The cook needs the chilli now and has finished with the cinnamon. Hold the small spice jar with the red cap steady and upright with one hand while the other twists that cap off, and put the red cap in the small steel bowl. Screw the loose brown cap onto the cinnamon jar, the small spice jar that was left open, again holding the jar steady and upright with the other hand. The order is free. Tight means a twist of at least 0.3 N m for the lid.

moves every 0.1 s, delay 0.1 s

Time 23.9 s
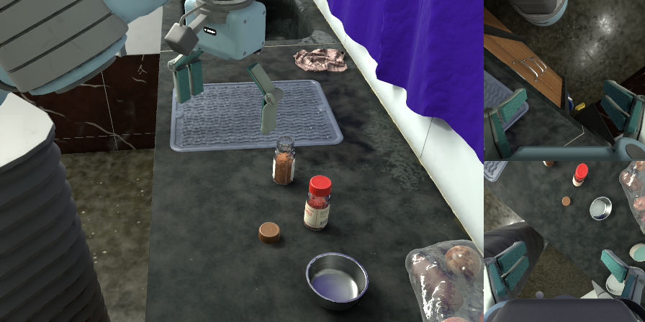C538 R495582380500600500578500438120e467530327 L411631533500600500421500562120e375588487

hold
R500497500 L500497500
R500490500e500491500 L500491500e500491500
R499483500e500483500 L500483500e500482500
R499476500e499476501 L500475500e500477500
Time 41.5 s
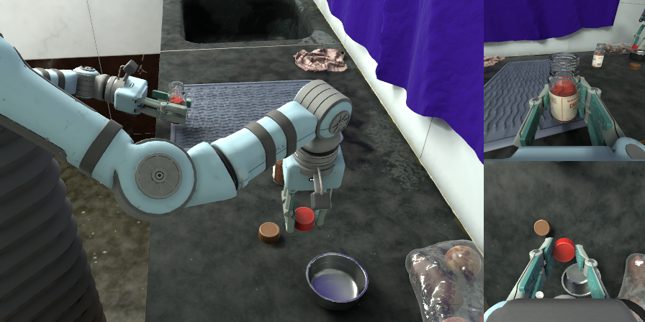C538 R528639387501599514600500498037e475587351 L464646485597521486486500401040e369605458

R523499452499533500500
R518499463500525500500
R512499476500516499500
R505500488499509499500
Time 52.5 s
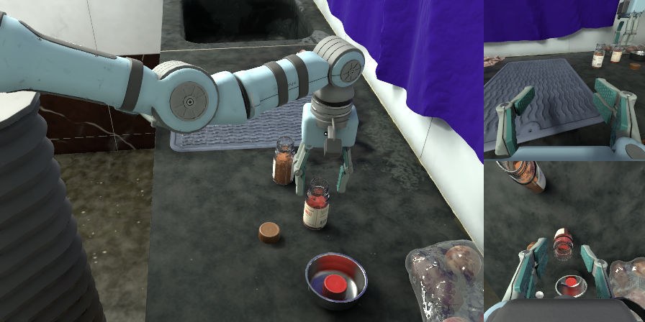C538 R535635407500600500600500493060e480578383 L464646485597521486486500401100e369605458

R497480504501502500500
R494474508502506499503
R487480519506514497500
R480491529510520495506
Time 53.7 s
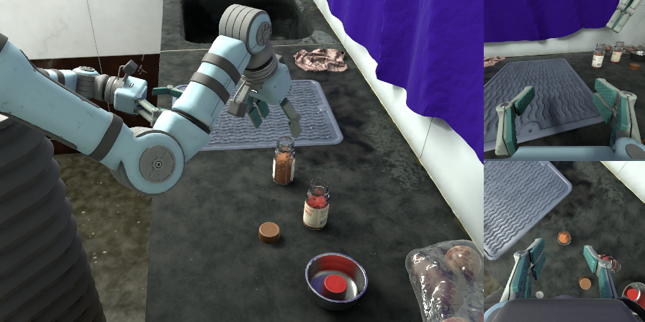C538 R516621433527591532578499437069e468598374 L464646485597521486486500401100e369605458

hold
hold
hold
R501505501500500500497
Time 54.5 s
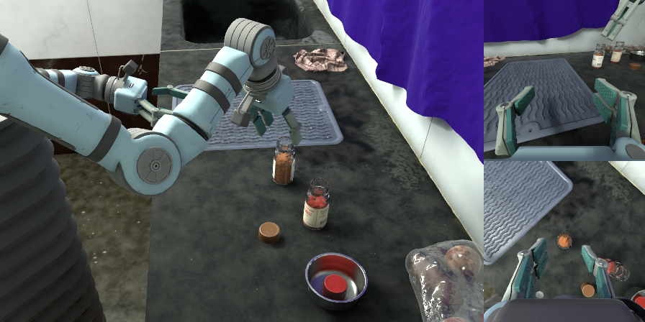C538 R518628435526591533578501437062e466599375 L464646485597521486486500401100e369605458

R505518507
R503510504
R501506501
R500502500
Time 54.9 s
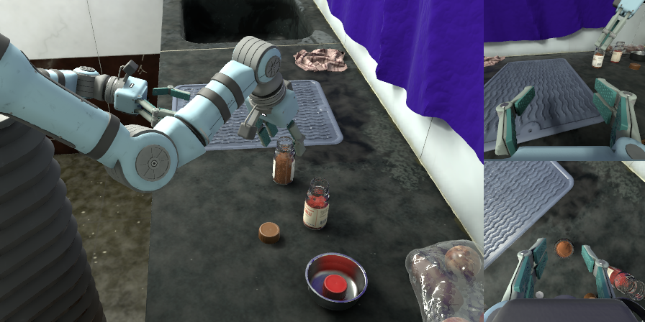C538 R520635438526591533578500437062e465600378 L464646485597521486486500401100e369605458

hold
hold
R500500501500500500460
R500500501500500500460
R500499500500500500460
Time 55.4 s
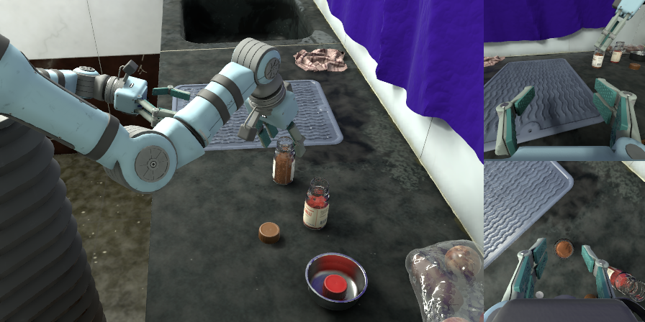C538 R520636438526591533578500437062e464600378 L464646485597521486486500401100e369605458

R499499499500500500460
R499500500500500500464
R500500500
hold
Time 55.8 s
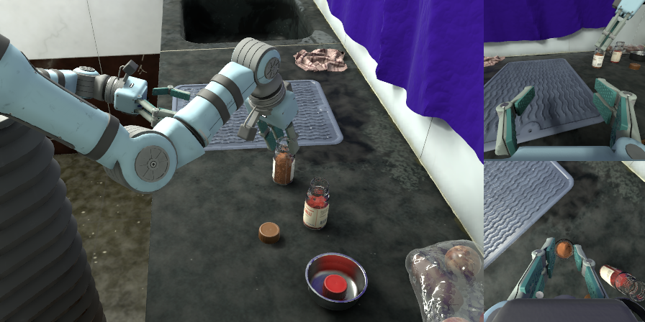C538 R520636438526591533578500437032e464600378 L464646485597521486486500401100e369605458

hold
R500496500
R499491501500499500500
R494485506500496499500
R487482513500492500500
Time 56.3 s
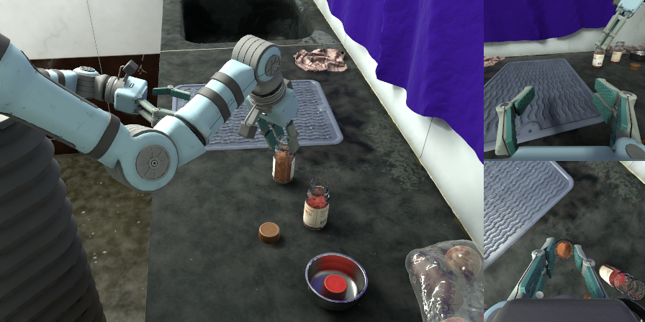C538 R520634438526591533578500438032e465600378 L464646485597521486486500401100e369605458

R476484524500486500500
R467490534501481500500
R463492538501478500500
R462492538500477500500
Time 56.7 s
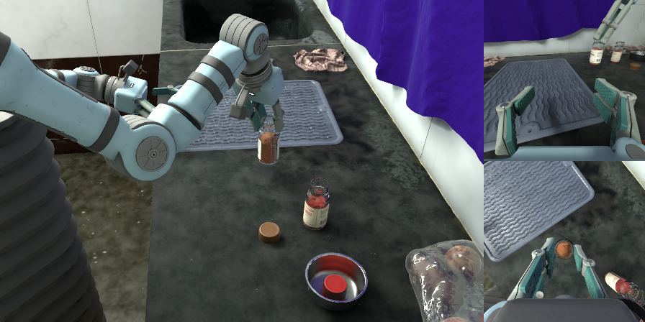C538 R511628447520591537589500454032e462600385 L464646485597521486486500401100e369605458

R462491537500476501500
R462491537501477501500
R462493537501478501500
R463498537501478500500
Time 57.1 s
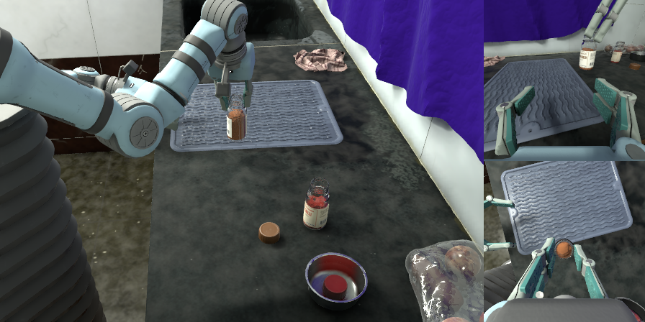C538 R495625464506591541599500487032e456599399 L464646485597521486486500401100e369605458

R466508535501480500500
R467517533501484500500
R464514523501490500500
R460507514
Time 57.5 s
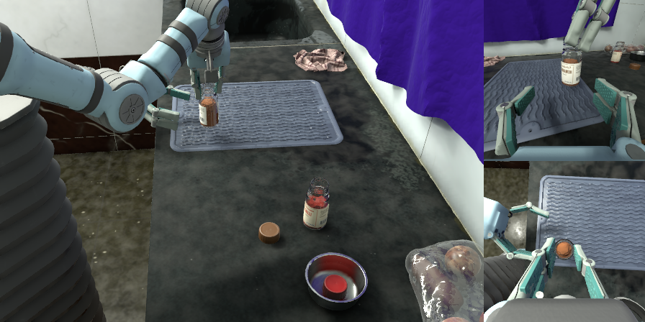C538 R479628479493591541599500516032e448596411 L464646485597521486486500401100e369605458

R465501507
R475499503500499501500
R485500501
R492501501 L500500500501500501460
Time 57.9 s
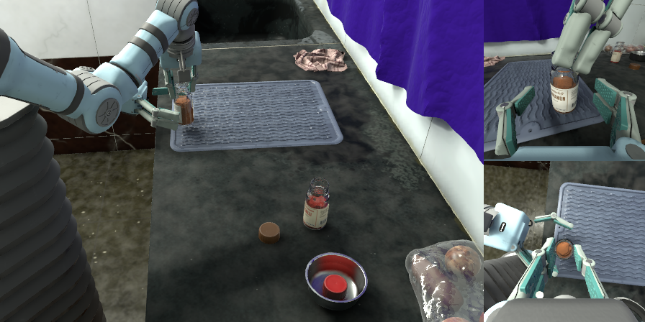C538 R466630483492591542598499520032e437599414 L464646485597521486486500401100e369605458

L500500500500500501460
L500499500500500500460
L500499500500500499460
L500500500500500500460
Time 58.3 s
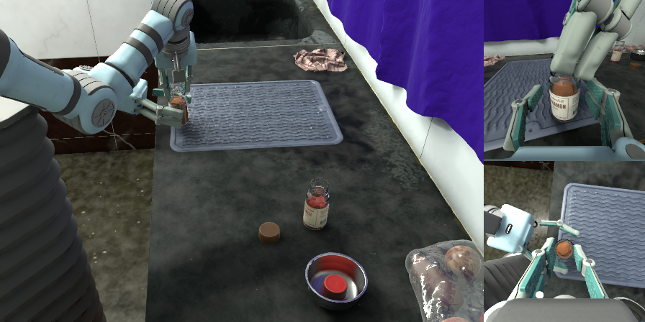C538 R463630484491591541598500521032e435599414 L464646485597521486486500401076e368605458

L500500500500500500460
L500500500500500500490
L500499500500500500490
L499500500500500500490
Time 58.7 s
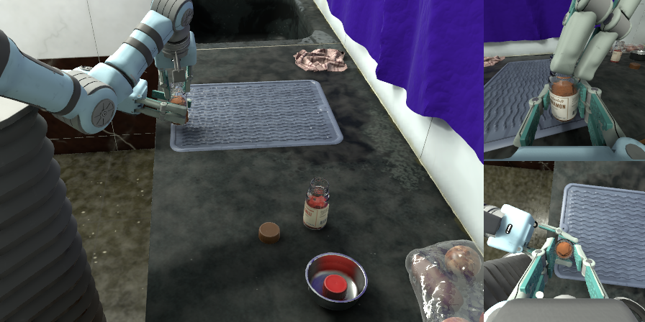C538 R463630484491591541598500521032e436599414 L464646485597521486486500401041e369605458

hold
hold
L500499500
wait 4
R499499500500500500527
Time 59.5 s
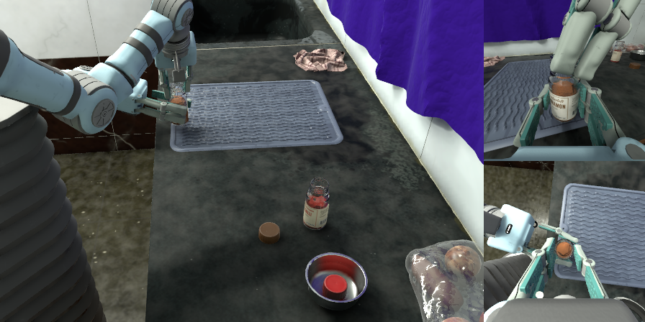C538 R463630484491591542598500520032e436599414 L464646485597521486486500401041e369605458

hold
hold
hold
hold
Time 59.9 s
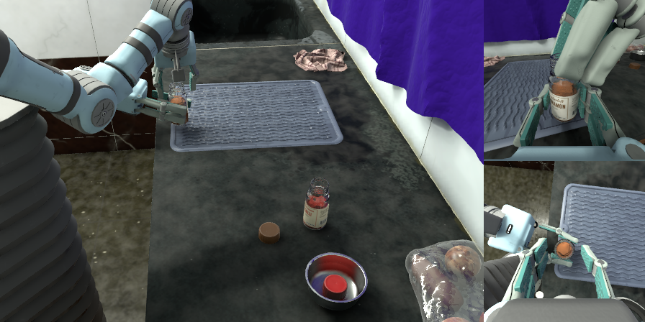C538 R463630484491591542598500520060e435599414 L464646485597521486486500401041e369605458

hold
R500499499
R500496497
R502492494
R508490484499500499500
R515490473497499499500
